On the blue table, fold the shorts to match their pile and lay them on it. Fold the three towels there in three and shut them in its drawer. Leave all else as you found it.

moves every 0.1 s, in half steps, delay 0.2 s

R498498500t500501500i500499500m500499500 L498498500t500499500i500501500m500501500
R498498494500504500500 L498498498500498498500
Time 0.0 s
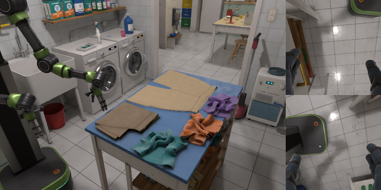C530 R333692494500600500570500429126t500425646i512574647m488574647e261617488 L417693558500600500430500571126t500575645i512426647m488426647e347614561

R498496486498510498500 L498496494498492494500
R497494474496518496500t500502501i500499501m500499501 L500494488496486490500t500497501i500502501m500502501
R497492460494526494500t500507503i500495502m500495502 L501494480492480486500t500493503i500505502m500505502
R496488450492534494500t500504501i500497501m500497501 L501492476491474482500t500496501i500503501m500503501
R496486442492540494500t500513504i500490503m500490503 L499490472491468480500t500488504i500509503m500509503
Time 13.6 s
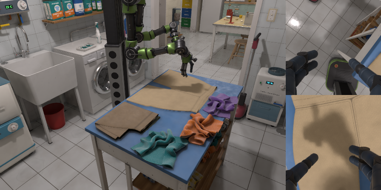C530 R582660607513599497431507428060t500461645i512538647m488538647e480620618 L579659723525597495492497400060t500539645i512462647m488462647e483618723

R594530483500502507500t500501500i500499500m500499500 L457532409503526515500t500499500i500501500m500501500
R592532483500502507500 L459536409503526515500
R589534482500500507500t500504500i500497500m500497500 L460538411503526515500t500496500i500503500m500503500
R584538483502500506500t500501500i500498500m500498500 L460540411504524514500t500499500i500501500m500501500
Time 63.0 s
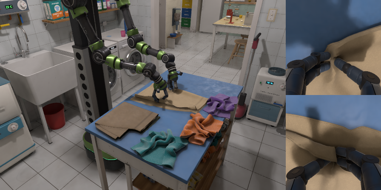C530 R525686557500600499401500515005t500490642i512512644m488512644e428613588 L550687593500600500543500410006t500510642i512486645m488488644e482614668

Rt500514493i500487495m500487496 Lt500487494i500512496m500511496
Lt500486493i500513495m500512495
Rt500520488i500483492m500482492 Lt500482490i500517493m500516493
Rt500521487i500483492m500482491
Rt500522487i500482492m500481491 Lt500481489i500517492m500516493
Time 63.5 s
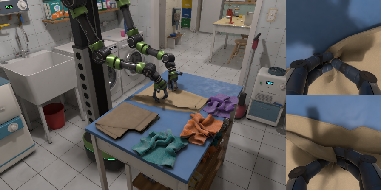C530 R525686556500600499401500515000t500493641i512508643m488509644e428613588 L550687593500600500543500410000t500504640i512493643m488494643e482614668

Lt500481488i500517491m500516492
Li500518491m500516492
Rt500522487i500482491m500481491 Lt500481488
Lm500516492
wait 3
Rt500521488i500483492 L498498501t500484491i500515493m500513494
R497498499t500519490i500485493m500484493 L498496501t500486492i500513494m500512495
R496496498t500514493i500489495m500488495 L499494498t500491496i500509496m500507497
R496496498t500512495i500491497m500489496 L499494498t500504502i500499501m500497501
R496496498t500507497i500494498m500493497 L499494498t500512505i500492503m500490503
R496494498t500496502i500503501m500502501 L499492498t500514505i500490503m500488503
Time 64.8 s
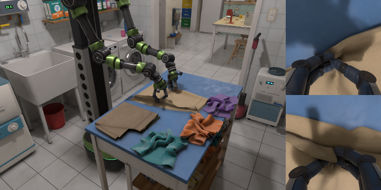C530 R525686556500600499401500515000t500493641i512508644m488510644e427613588 L550686593500600500543500410000t500504641i512493644m488495643e481614668

R496494498t500489503i500509502m500508502 Lt500514504i500490502m500489503
R496494498t500488503i500509502m500509502 L497494499t500506501i500495500m500494501
R496494498t500488503i500510502m500512502 L497494499t500505500i500495500m500495500
R496494498t500494501i500505501m500510501
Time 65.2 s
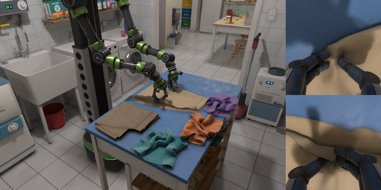C530 R524685556500600499401500515006t500488643i512512645m488512645e427613588 L551685592500600500543500410016t500517646i512484647m488484646e481614668

R496494498t500495500i500506500m500512501 L497496499t500505500i500495500m500495500
R496494498 L497496499
R496494498t500495500i500506500 L499496498500498500500t500505500i500495500m500495500
R496496498t500495500m500501500 L499496498
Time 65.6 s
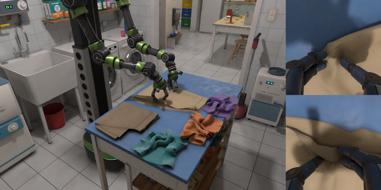C530 R524685555500600499401500515030t500477645i512522647m488526647e426613588 L550685592500600500543500410028t500523646i512478647m488478646e481614668

R496496498t500495500i500505500m500501500 Lt500505500i500494500m500495500
R496496498t500496500i500504500m500501500 L497496499500498500500t500503500i500496500
R496496498t500495500i500505500m500503500 L497496499500496500500t500505500i500495500m500494500
R496496498500502500500 L496496498m500496500
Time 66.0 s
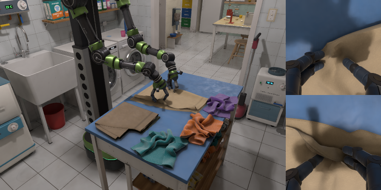C530 R524684555500600499401500515040t500471645i512527647m488529647e426614588 L550684592500600500544500410038t500529646i512473647m488473647e481614668

R496496498t500495500i500505500m500505500 Lt500505500i500495500m500494500
R496496498 L499498498500498500500m500497500
R496496498t500495500i500505500m500506500 L499498498t500505500i500494500m500495500
R496496498 L499496498500496500500i500496500
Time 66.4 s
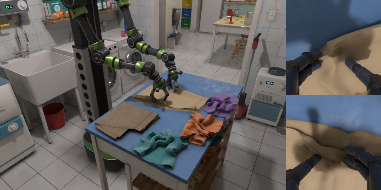C530 R523684554500600499401500515049t500466645i512532647m488532647e426614588 L550684591500600500546500411049t500534646i512468647m488467647e481614667

R498496497t500495500i500505500m500505500 Lt500506500i500494500m500494500
R497496495i500504500 L499496498t500504500i500497500m500496500
Rt500495500i500506500m500505500 L497498499500498500500t500505500i500495500m500494500
R496496498i500504500 L497498499m500496500
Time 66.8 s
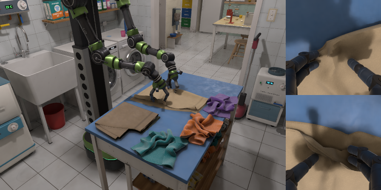C530 R523683554500600499401500515059t500461645i512537647m488538647e426614588 L550684591500600500547500412060t500539646i512462647m488462647e481613667

R496496498t500495500i500506500m500506500 L497498499500498500500t500505500i500494500m500495500
R496496498i500504500 L499498498500498500500i500496500
R496496498t500495500i500505500m500506500 L499496498500496500500t500506500i500494500m500495500
R496498498 L499496498t500504500i500496500m500496500
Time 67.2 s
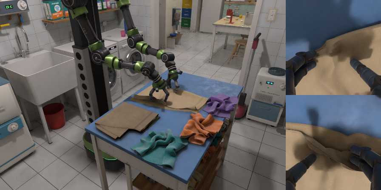C530 R523683553500600499401500515070t500456645i512543647m488543647e426614588 L550684591500600500548500412070t500544646i512457647m488457647e481613667

R496498498500502500500t500495500i500505500m500505500 L499498498t500505500i500495500m500494500
R496498498t500496500i500504500 L498498497499498498500t500504500i500496500
R496498498t500495500i500506500m500505500 Lt500505500i500495500m500495500
R498498497t500496500i500504500 L497498499500496500500
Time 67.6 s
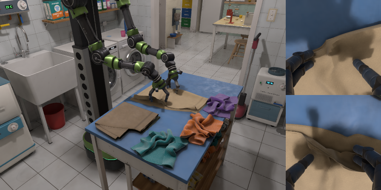C530 R522683552500600499401500516079t500451645i512547647m488547647e425614588 L550684590500600500549500413079t500549646i512452647m488453647e481613667

hold
R497498499
L498498501500500500500m500499500
hold
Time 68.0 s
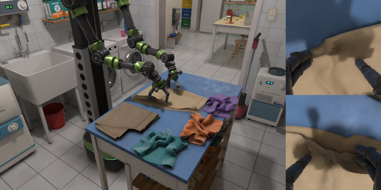C530 R522683552500600499401500516088t500446646i512552647m488552647e425614588 L550684590500600500551500414088t500553646i512448647m488448647e481613666

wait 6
R501498504500498500500 L499500498
R504496509500496500500 L497502495
R510492518500494500500 L496504491
R513492523500492500500 L496504491
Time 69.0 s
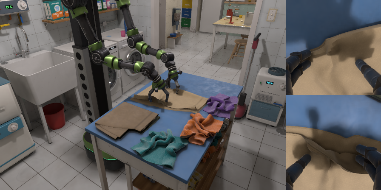C530 R522682552500600499401500516089t500446646i512552647m488552647e425614588 L550684590500600500551500414089t500554646i512448647m488448647e482613666

R518492529500492500500 L494504492
R520496532500492500500 L494504492
R525498539500492500500 L494504495
R525500543500492500500 L495504493
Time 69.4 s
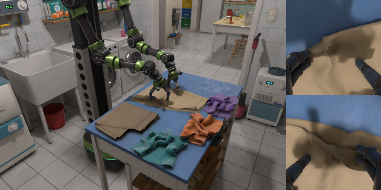C530 R524682555500600499401500512089t500446646i512552647m488552647e427613588 L550684588500600500551500414089t500554646i512448647m488448647e482613665

R525500543500492500500
R522502538500492500500 L497502495
R518504529 L496504498
R513508518502494499500 L497508499
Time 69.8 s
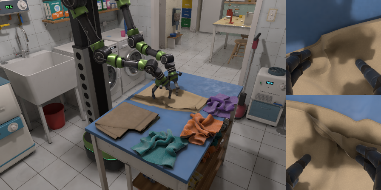C530 R529682562499600499400499507089t500446646i512552647m488552647e430612590 L549685587500600500551500414089t500554646i512448647m488447647e482612664

R505520511 L498512501
R499526503 L498514501
R494524495499502498500
R490512485499506498500 L497512502
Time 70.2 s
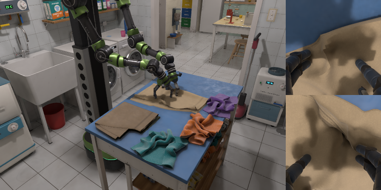C530 R531684565499600500400499504089t500446646i512553647m488552647e432611590 L549686587500600500551500414089t500553646i512447647m488447647e483612664

R485506474500508500500 L497512502
R478502464500508500500 Lt500502500
R473504458500506500500
R472502456500506500500i500501500 Lt500502500m500502501
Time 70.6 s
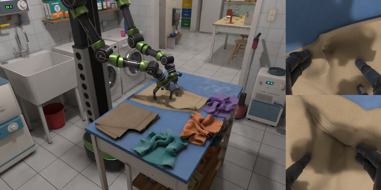C530 R530686564500600499400500506089t500446646i512552647m488552647e432611589 L549686587500600500551500414089t500553646i512447647m488446646e483612663

R472502456500506500500 Lt500502499
R474502459499508498500 Li500501500
R475502461499508498500i500501500m500501499
R477502463499508498500 Lm500503501
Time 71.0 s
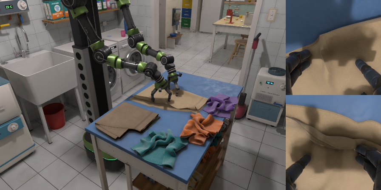C530 R526686557499600500401499510089t500446646i512553646m488552647e429612588 L549686587500600500551500414090t500554646i512447647m488446646e483612663

R475502464500508500500
R476502465500508500500m500501500
R477502467
R479502470500506500500 Lt500501501i500502500m500504501
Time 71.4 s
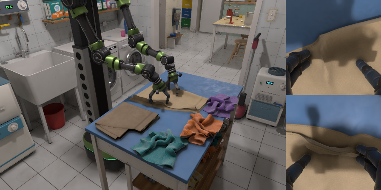C530 R523686551500600500401500515090t500446646i512553646m488552646e427613587 L549687586500600501551501414091t500554645i512446646m488446646e483612663

R484502477i500499500
R490500482500504500500
R493500490
Lm500504501
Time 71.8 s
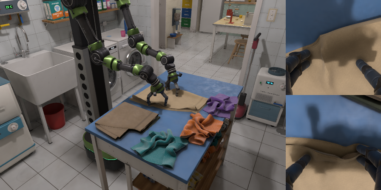C530 R519686546500600500402500519090t500446645i512553646m488554646e425613585 L549687586500600501551501414091t500554646i512447646m488446646e483612663

Rt500501500
R499500498m500499501
Lt500501500m500505501
Lt500500499
R500496500 Lt500500499i500502501
R500488500 Lt500500501
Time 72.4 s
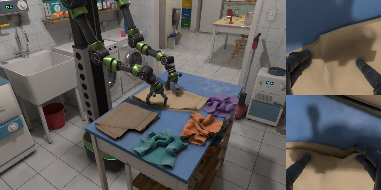C530 R518686545500600500402500520090t500446645i512553646m488553647e425613585 L549686587500600500551500414091t500554646i512447646m488446646e483612663

R501480502 Lt500500501
R501472504
R505472511m500500499
R512482521500498500500 Lm500506501
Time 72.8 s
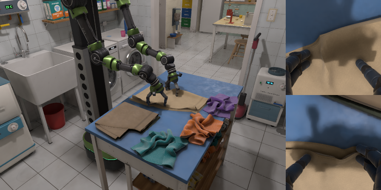C530 R519684544500600500402500520089t500446645i512553646m488553647e425614585 L549686586500600501551501414090t500554646i512447647m488446646e483612663

R521492534500496500500
R528498544500494500500
R525500543
R518504533500496500500
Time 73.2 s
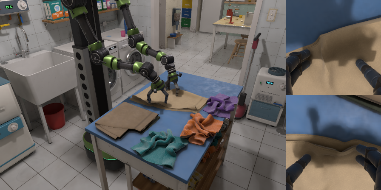C530 R521681548500600500402500518089t500446645i512553646m488552646e425614586 L549686586500600500551500414090t500554646i512447647m488447647e483612663

R511512519
R506526508 Li500503500m500506501
R501532502
R498532501
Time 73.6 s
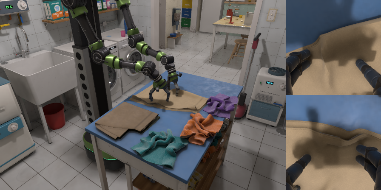C530 R524683553500600500401500516089t500446645i512553646m488552646e427613588 L549686586500600500551500414090t500554646i512447647m488447647e483612663

R498524501
Lt500499500i500502500m500506501
Rt500499500
R497510499m500500501
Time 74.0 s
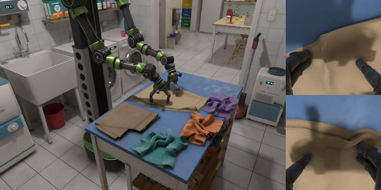C530 R524686553500600500401500516089t500447645i512553646m488553646e428613587 L549686587500600500551500414090t500554646i512447647m488447647e483612663

Lt500499500
hold
Rt500501500i500498501m500499501 Lt500497500i500503500
R496510501499500498500t500507501i500494501m500494501 Lt500492500i500506500m500507500
Rt500513500i500489501m500489501 Lt500484500i500512500m500512500
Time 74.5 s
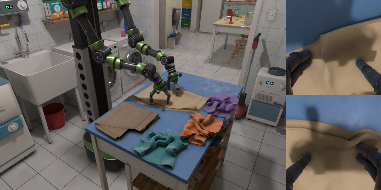C530 R524686553499600500401499516090t500447645i512554646m488554646e429612587 L549686587500600500551501414090t500554645i512448646m488447647e483612663

Rt500517499i500485500m500486500 Lt500480499i500516500m500516500
Rt500518499i500483500m500483500 Li500514500m500515500
Rt500518498i500483499m500483499 Li500511500m500512500
Rt500513498 Li500508500m500509500
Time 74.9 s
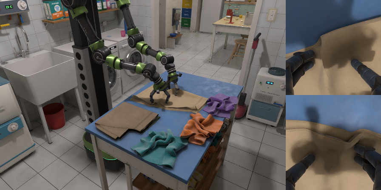C530 R524686554499600500401499516069t500459645i512545646m488545646e429612587 L549686586500600500550500414065t500540645i512459646m488457646e483612663

Rt500505499i500495500m500494500 Lt500497500i500503500m500504500
Rt500496501i500504501m500503501 Lt500503501i500496501m500498501
Rt500490501i500509501m500508501 Lt500507501i500492501m500494501
Rt500490501i500510501m500509501 Lt500507501m500493501
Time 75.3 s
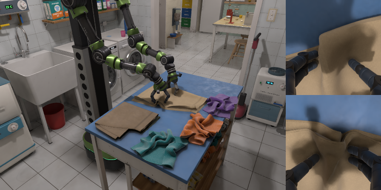C530 R524686554500600500401500515055t500464644i512536646m488537646e429612587 L549686586499600500550500413059t500539645i512463646m488462646e483612663

Rt500492500i500510501m500509501 Lt500506500i500492500m500493501
Rt500495500i500509501m500508501 Lt500505500i500492500m500493501
Ri500508501m500507501 Li500493500
Rt500502500i500502500m500502500 Lt500501500i500498500m500499501
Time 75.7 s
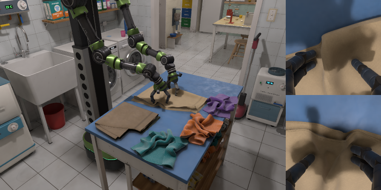C530 R525686553500600499401500516072t500453645i512542646m488542646e429612587 L549686586500600500551500414071t500546645i512457646m488458646e483612663

Rt500506500i500495500m500495500 Lt500494500i500506500m500505500
Rt500515499i500488499m500488499 Lt500486499i500512500m500511500
Rt500523497i500482499m500482499 Lt500478497i500517498m500516498
Rt500522496i500482498m500481498 Lt500477496i500518498m500518498
Ri500487499m500486499 Lt500483497
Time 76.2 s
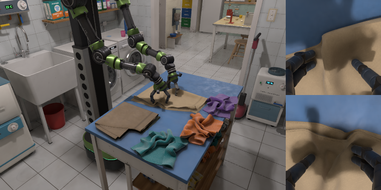C530 R524686553499600499401500516067t500457645i512541646m488542646e429612587 L549686586500600500551500414068t500543645i512458646m488459646e483612663

Rt500507499i500492499 Lt500491499m500508500
Rt500499501i500499501m500498501 Lt500500501i500501501m500501501
Rt500491503i500508502m500507502 Lt500508502i500493502m500493502
Rt500486503i500512502m500511502 Lt500513502i500489502m500489502
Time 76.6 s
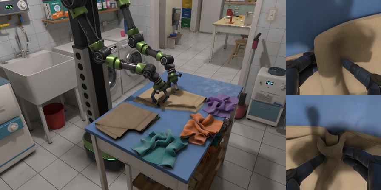C530 R524687553500600499401500516031t500477642i512524644m488525644e428613587 L549687586500600500550500414033t500525643i512474644m488475644e483612663

Rt500486502i500513502m500512502 Lt500513502i500488501m500488502
Rt500488502i500513502m500512502 Lt500511501i500489501m500488502
Rt500491501i500511501m500510501 Lt500508501i500490501m500489502
Rt500493501i500510501m500509501 Li500492501m500489502
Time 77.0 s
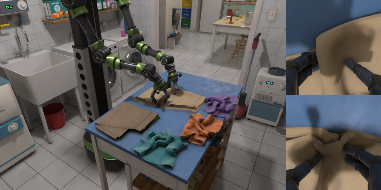C530 R524686553500600499401500516047t500467645i512531646m488531645e428613587 L549687586500600500551500414048t500535645i512468646m488470645e483612663

Rt500498500i500503501m500503501 Lt500499501i500499501m500496502
Rt500508499i500494500m500494500 Lt500492499i500506500m500505500
Rt500519496i500485498m500486498 Lt500481496i500515498m500514498
Rt500528493i500478496m500478496 Lt500473493i500522496m500521496
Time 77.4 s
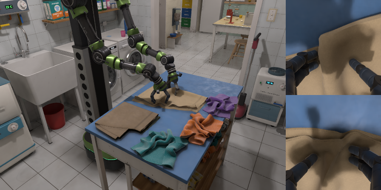C530 R525686553500600499401500516061t500460646i512538646m488538646e428613587 L549686586500600500551500414060t500540646i512462646m488464646e483612663

Rt500525493i500479496m500478496 Lt500477493i500520496m500520496
R498508501t500514497m500485498 Lt500488497i500512498m500513498
Rt500503501i500495500m500494500 Lt500498501i500504500m500505501
Rt500498503i500498502m500498502 Lt500502503i500501502m500502502
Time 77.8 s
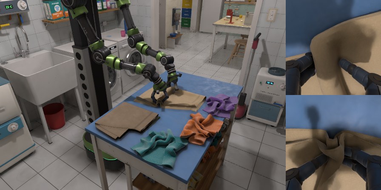C530 R524687553500600499401500516017t500485640i512519643m488520643e428613587 L549687587500600500551500414018t500516640i512481643m488481643e483612663

Rt500495503i500502502m500503502 Lt500505503i500497502m500497502
Rt500489504i500509503m500509503 Lt500510504i500491503m500491503
Rt500485504i500514503m500514503 Lt500513504i500487503m500486504
Rt500485503i500514503m500514503 Lt500513503i500487503m500486504
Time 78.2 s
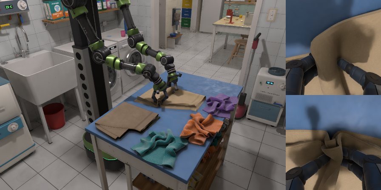C530 R524687553500600499401500516013t500485642i512515644m488515644e428613587 L549687587500600500551500414015t500517642i512484644m488485643e483612664

Rt500487502i500513502m500513502 Lt500511502i500488502m500486503
Rt500489501i500511501m500511502 Lt500509501i500490501m500487502
Rt500491501i500509501m500510502 Lt500507501i500491501m500488502
Rt500496500i500504501m500505501 Lt500502501i500496501m500495502
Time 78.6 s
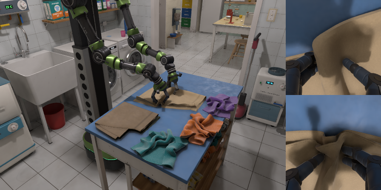C530 R525686553500600499401501516035t500473645i512526646m488525645e428613587 L549687586500600500551500414036t500528645i512474646m488476645e483612663

Rt500509499i500494500m500495500 Lt500492498i500505499m500504500
Rt500522494i500484497m500485497 Lt500482495i500514497m500512498
Rt500531488i500476493m500477493 Lt500474491i500521495m500519495
Rt500526489i500477493m500478493 Lt500476490i500520494m500520494
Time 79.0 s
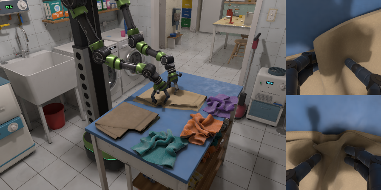C530 R524686553500600499401500516038t500472645i512528646m488527646e428613587 L549687586500600500551500414038t500528645i512472646m488474646e483612663

Rt500513496i500487497m500487497 Lt500486495i500513497m500514497
Rt500505500i500494500m500495500 Lt500496500i500505500m500506500
Rt500500502i500498501m500498501 Lt500500503i500501502m500501502
Rt500498502i500500501m500500501 Lt500502503i500500502m500500502
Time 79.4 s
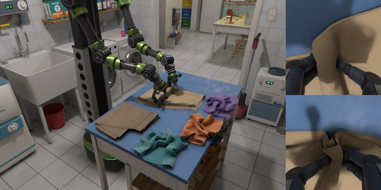C530 R524687553500600499401500516005t500490639i512513643m488512642e428613587 L549687586500600500551500414005t500510639i512487643m488488642e483612664

Rt500498502m500501501 Lt500502502i500499501m500499502
Rt500495503i500504502m500504502 Lt500505502i500496502m500496502
Rt500491503i500507502m500507503 Lt500508502i500493502m500492502
Rt500491503i500508503m500508503 Lt500509502i500492502m500491502
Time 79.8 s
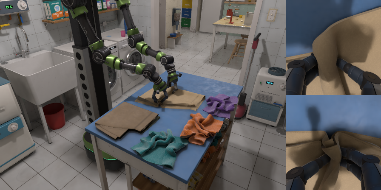C530 R524687553500600499401500516008t500488642i512513644m488513643e428613587 L549687586500600500551500414008t500513643i512487644m488488644e483612664

Rt500491503i500508503m500509503 Lt500508502i500492502m500490503
Rt500492502i500508503m500509503 Lt500507502i500492502m500491503
Rt500500501i500502501m500502501 Lt500500501i500499501m500497502
Rt500506499i500498500m500497500 Lt500492498i500506499m500504500
